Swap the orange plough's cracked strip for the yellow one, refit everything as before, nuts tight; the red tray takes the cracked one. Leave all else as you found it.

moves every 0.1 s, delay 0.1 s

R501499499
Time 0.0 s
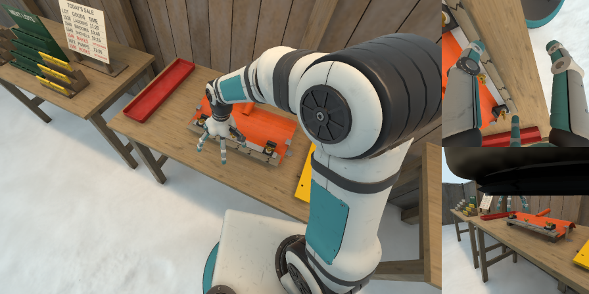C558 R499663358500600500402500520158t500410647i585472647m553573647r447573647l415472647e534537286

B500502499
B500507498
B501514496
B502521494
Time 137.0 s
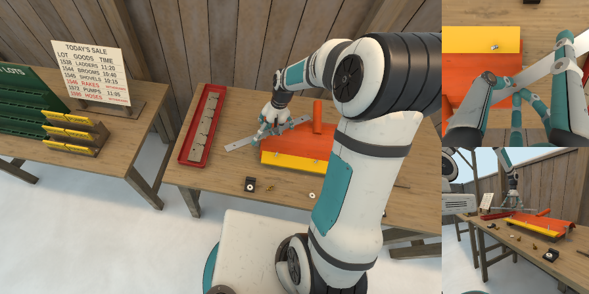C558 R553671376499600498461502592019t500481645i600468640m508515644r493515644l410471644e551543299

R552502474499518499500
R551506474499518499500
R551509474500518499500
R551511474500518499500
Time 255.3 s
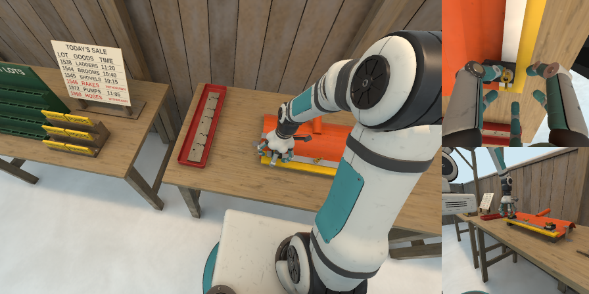C558 R555683354500600500417500444073t500455647i542487647m526536647r474535646l458487646e552539292

hold
R500500498t500501500
Rt500502500
R502499499t500501500i496501500m498497500r502497500l503501500
R504499501i493502500m496494500r504495500l506502500
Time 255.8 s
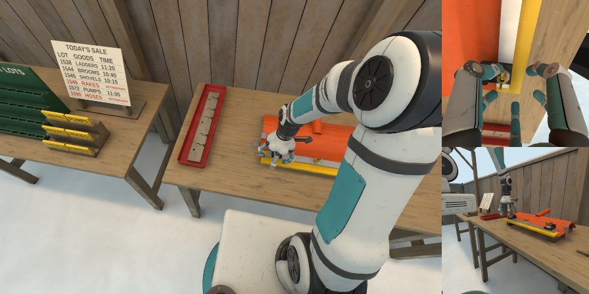C558 R555683353500600500417500444075t500453647i542487647m526536647r474535646l458487646e552539292

R505500503t500501499i490503500m494492500r506492500l509503500
R506500504500499500500i489503500m493491500r507491500l511503500
R506500505i489503500m493490500r507491500l511503500
R505500504500499500500i495502500m497496500r503496500l510503500
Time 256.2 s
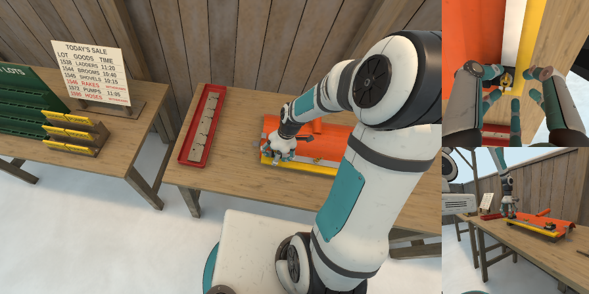C558 R557684355500600500418500443058t500454646i530490647m519526647r481526647l469490647e553540294

R505500503i495502500m497496500r503496500l505502500
R505501503t500501500i498501499m499498499r501498499l501501499
R504501502500499500500t500505499i493502497m495494497r504494497l505502497
R503501502t500502500i499500500m498498500r501498500l501500500
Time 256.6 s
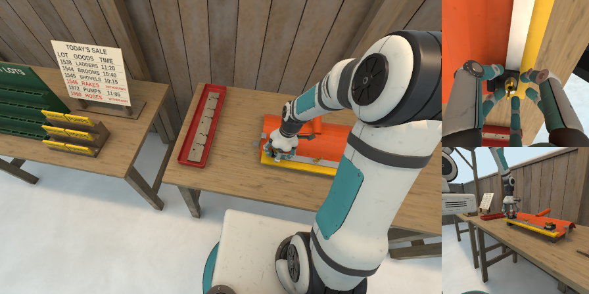C558 R559684357500600500418500443052t500454646i526492647m517523646r484523646l474492646e553540295

Rt500504501i497501501m498497501r502498501l503501501
Rt500503501i498501502r501499502
Rt500504500i496501500m498497500r502497500l503501500
Rt500506500i494502500m497496500r503496500l505501500
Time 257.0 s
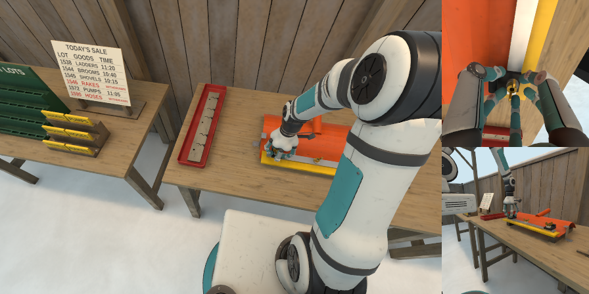C558 R559685357500600500418500442044t500459647i523493647m514520647r486520647l477493647e554541296

Rt500505500i494502500m497496500r503496500l505501500
Rt500505500i495502500m497496500r503496500l504501500
Rt500505500i494502500m497495500r503496500l501500500
Rt500505500i494502500m497495500r503496500l500500499
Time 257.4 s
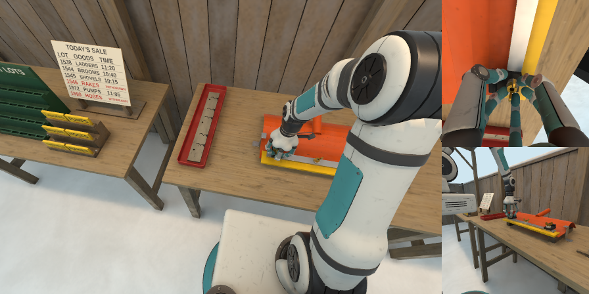C558 R559685357500600500418500442032t500466647i516495647m511515647r489515647l480493647e554541296

Rt500505500i494502500m497495500r503496500
Rt500505500i494502499m496495500r503496500
Rt500505500i493502499m496495500r503495500
Rt500505500i498500499m496495499r503495500l500500501
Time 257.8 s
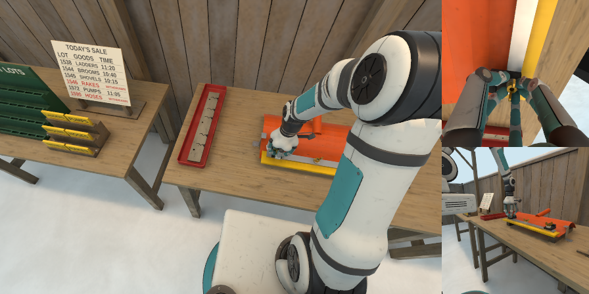C558 R559685357500600500418500442022t500471647i511496648m508510648r492511647l479493646e554541296

Rt500505500m495493501r504495499l500500501
Rt500505500m495493501r501499499l500501500
Rt500506500l500500499
Rt500506500m497495498
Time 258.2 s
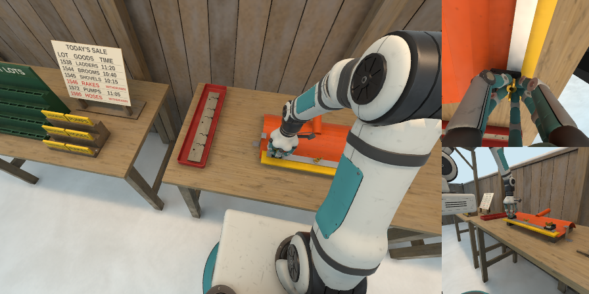C558 R559684357500600499418500442014t500477647i512495648m506507651r492510648l479493647e554541296

Rt500506500
Rt500503498i493503496m494491495r505494496l505501498
Rt500507496i488505493m489485491r508489493l511503495
R501500499t500510493i483507489m486480486r511485489l516505492
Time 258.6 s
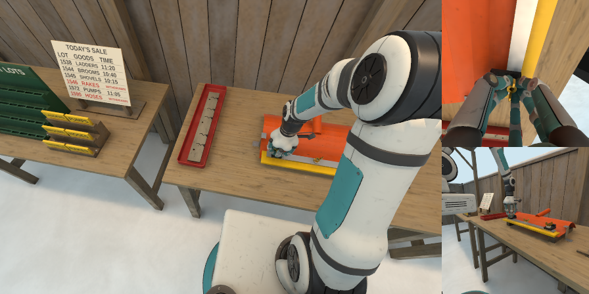C558 R559684357500600499418500442012t500480647i511496647m505507651r492510647l480493646e554541296

R501500500501511501500m486481487l514505493
R500500500501532500500m487482487
R500499501500547500500
R500499501500551500500r511487490l514503493
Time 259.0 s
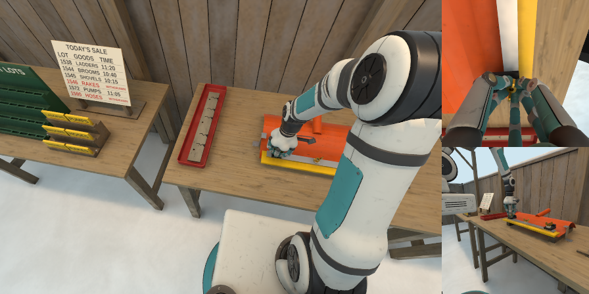C558 R559685357500600500402500479010t500480646i510496647m504506651r493508647l481495646e554541296

R501499501501551500500
R501499501501552500500
R501499501500552500500
R502499501500547500500l514500493
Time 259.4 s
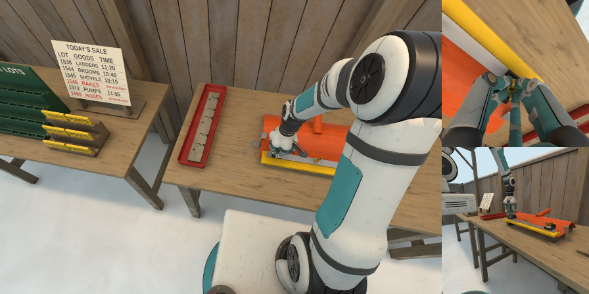C558 R558685359499600500415499553010t500480646i510495647m506505651r494509647l481498646e554541296

R503499500500542500500t500510495l514497493
R503500499500541499500
R503499499499540499500l512496495
R503499498499540500500
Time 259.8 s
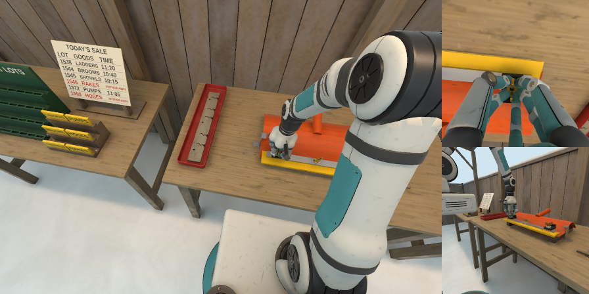C558 R558685359500600500455500589010t500480646i511495647m506505651r495509646l483498644e554541296

R503499498500540500500
R503499498500540500500r505486491l511494496
R502500497499541500500m483484487r506486491l510493496
R502500497499541500500
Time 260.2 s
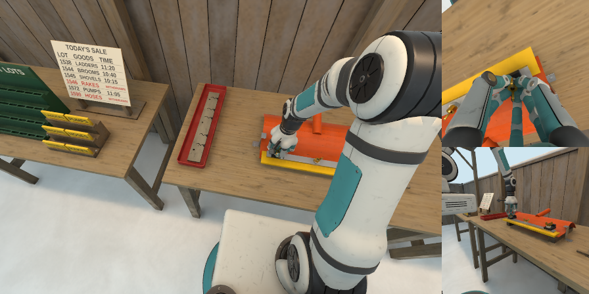C558 R559684360499600501511500599011t500479647i512494648m508504651r498510646l483497645e554541297

R502500497500539499500
R501500497500526500500r503486492
R500500498499512500500m482484487r503485491l510505494
R500500498
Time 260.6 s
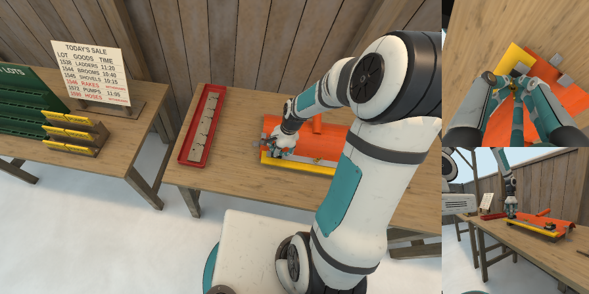C558 R560684360500600500552500586013t500479647i513493648m510504651r501511645l485494645e554541297

hold
R500500498500501500500m483483487r505487492l510503494
R499500498500489500500t500509495i487507491m487489490r502492494l506501496
R498500498500477500500t500502498i499503496m497502496r494502499l499499500
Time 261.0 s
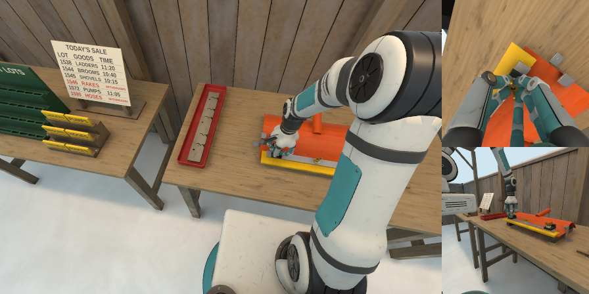C558 R560684360500600500549500587013t500479647i513494648m510504651r501511645l485495644e554542297

R498499497500473500500t500497500i509499499m502508495r489510501l493498502
R499497497500476500500t500496501i511498500m503511495r489510502l493498502
R500494498500485500500t500495501m506513498r491507502l493498502
R501494499t500498500m505510500r494503501l497499501
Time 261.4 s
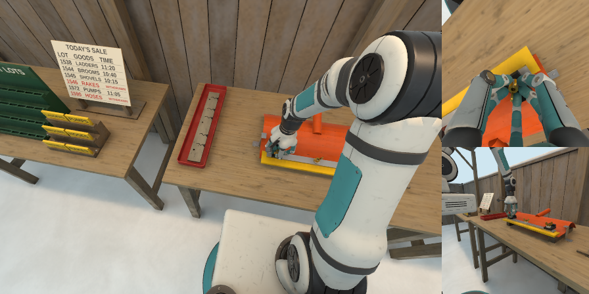C558 R559684359500600500515500599024t500477647i520493647m510512646r490518646l478493646e554541296

R501496499i502499500
hold
hold
R501494499
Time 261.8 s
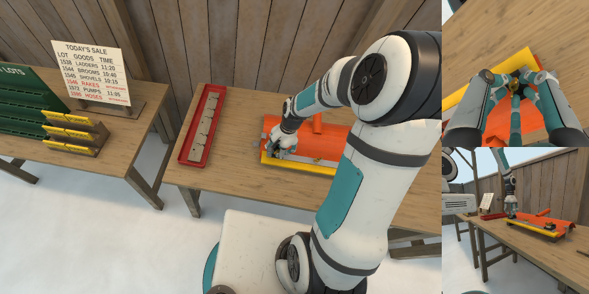C558 R559683359500600500513500599033t500475646i523492647m514519647r486520647l476492647e554541296

R501487499500499500500
R503480494500493500500
R505476488500485500500t500498500i502500500m501502500r498501500l498499500
R508478478500473501500t500495500i505499500m503505500r496504500l495498500
